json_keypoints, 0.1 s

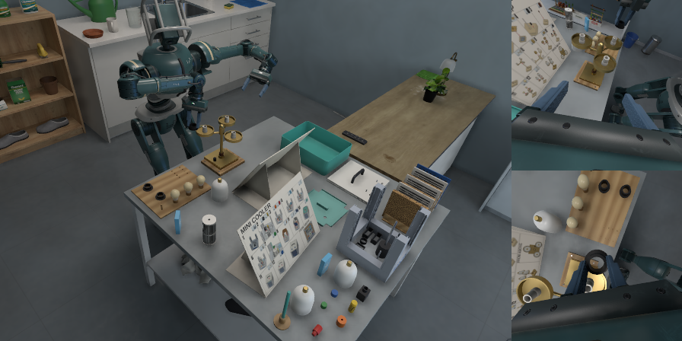R 394 -144 272, 11 -24 -97, -87 -50 2, 34. L 394 263 309, 14 -81 -57, -99 -17 0, 99. Base. Camera 1527 -1063 1193, -48 61 -63, 74 67 8
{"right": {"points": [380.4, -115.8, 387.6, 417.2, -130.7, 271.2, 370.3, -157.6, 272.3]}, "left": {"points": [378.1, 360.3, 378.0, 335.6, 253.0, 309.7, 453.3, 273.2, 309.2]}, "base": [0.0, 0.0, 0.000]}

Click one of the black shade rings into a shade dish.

{"right": {"points": [381.8, -71.8, 387.7, 404.0, -94.6, 271.6, 386.7, -104.5, 272.0]}, "left": {"points": [378.1, 360.4, 377.7, 335.6, 253.1, 309.5, 453.3, 273.3, 309.0]}, "base": [0.0, 0.1, 0.000]}
